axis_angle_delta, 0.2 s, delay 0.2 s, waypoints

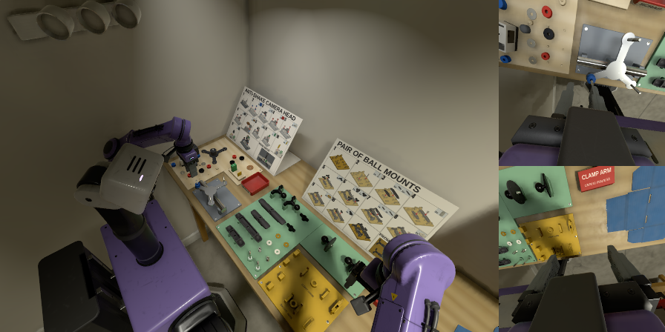R 401 -410 228, 0 0 -100, 0 -100 0, 94. L 303 305 140, 0 0 -100, 1 -100 0, 31. Base. Camera 102 -371 811, 42 57 -70, 79 -61 -2

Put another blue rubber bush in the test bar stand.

right position: 0.0 0.0 0.0
left position: 0.0 1.5 0.0; rotation: 0.34 0.47 -0.81 0.3
base: 0.0 0.0 0.1
